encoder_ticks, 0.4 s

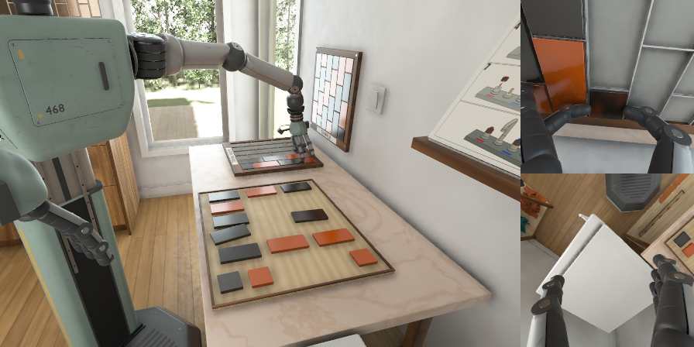R joints -36 134 44 116 -72 30 61, 469 -290 290, 0 0 -100, 0 100 0, 126, tips 0 -75 145, 23 74 147, 0 74 147, -23 74 147. L joints 80 86 -116 47 -52 23 15, 305 834 21, 12 8 -99, -70 71 -3, 43, tips 0 31 130, 23 -101 130, 0 -29 131, -23 -103 128. Torso joints 792. Base. Camera 782 -355 520, -45 78 -44, 87 50 0
1637,3575,2547,3372,1232,2384,2738,126,0,-75,145,23,74,147,0,74,147,-23,74,147,2955,3029,729,2583,1455,2311,2221,43,0,31,130,23,-101,130,0,-29,131,-23,-103,128,792,0,0,2048

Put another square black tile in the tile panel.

1637,3575,2548,3372,1232,2385,2738,126,0,-75,145,23,74,147,0,74,147,-23,74,147,2954,3028,728,2586,1457,2308,2223,51,0,34,130,23,-99,132,0,-33,132,-23,-103,128,792,0,0,2048
